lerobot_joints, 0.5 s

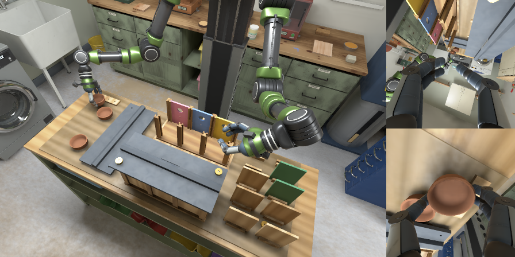R joints 49 18 78 40 -91 105, 460 -546 60, -4 7 -100, -87 -50 0, 72, tips 0 -44 145, 12 46 146, -12 46 146. L joints 20 41 82 54 -103 -161, 635 234 379, -30 -76 -58, 95 -18 -25, 21, tips 0 20 146, 12 -18 146, -12 -19 146. Torso joints 746. Base. Camera 1062 286 936, -58 -23 -78, -41 91 4
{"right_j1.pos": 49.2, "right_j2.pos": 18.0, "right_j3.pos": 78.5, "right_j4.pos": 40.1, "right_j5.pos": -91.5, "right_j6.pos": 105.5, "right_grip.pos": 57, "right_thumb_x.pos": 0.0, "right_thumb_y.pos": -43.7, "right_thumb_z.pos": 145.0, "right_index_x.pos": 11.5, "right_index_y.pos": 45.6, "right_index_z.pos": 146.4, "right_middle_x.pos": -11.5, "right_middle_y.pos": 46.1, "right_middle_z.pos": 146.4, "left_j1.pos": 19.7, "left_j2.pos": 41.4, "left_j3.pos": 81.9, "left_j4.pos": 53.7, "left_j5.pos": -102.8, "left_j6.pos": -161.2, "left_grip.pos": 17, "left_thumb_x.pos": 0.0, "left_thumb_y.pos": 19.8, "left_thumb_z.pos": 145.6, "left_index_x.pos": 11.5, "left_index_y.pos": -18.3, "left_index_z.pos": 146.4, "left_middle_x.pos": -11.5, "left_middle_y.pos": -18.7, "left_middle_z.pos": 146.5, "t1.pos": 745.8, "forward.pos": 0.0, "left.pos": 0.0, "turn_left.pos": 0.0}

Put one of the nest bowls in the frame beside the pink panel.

{"right_j1.pos": 42.4, "right_j2.pos": 7.9, "right_j3.pos": 103.2, "right_j4.pos": 41.8, "right_j5.pos": -101.5, "right_j6.pos": 115.3, "right_grip.pos": 46, "right_thumb_x.pos": 0.0, "right_thumb_y.pos": -30.3, "right_thumb_z.pos": 143.6, "right_index_x.pos": 11.5, "right_index_y.pos": 36.6, "right_index_z.pos": 145.7, "right_middle_x.pos": -11.5, "right_middle_y.pos": 30.7, "right_middle_z.pos": 145.5, "left_j1.pos": 19.7, "left_j2.pos": 41.4, "left_j3.pos": 81.9, "left_j4.pos": 53.7, "left_j5.pos": -102.8, "left_j6.pos": -161.3, "left_grip.pos": 17, "left_thumb_x.pos": 0.0, "left_thumb_y.pos": 19.7, "left_thumb_z.pos": 145.6, "left_index_x.pos": 11.5, "left_index_y.pos": -18.7, "left_index_z.pos": 146.5, "left_middle_x.pos": -11.5, "left_middle_y.pos": -18.5, "left_middle_z.pos": 146.6, "t1.pos": 745.9, "forward.pos": 0.0, "left.pos": 0.0, "turn_left.pos": 0.0}
